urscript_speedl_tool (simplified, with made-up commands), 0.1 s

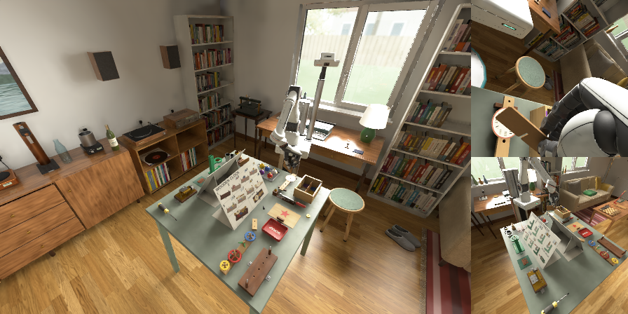R 404 889 1185, 3 96 -26, 94 6 33, 0, tips 21 57 176, 33 75 178, 9 75 178, -14 61 79, -31 59 72. Base. Camera 1064, -1 56 83, 100 1 0

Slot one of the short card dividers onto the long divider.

speedl(in_tool([-0.203, 0.084, 0.059, -0.38, 0.03, -0.60]), a=5)
rq_move(255)
set_thumb([0.000, 0.000, 0.000])
set_index([0.000, 0.000, 0.000])
set_middle([0.000, 0.000, 0.000])
set_ring([0.000, 0.000, 0.000])
set_little([0.000, 0.000, 0.000])
set_base([0.000, 0.000, 0.00])
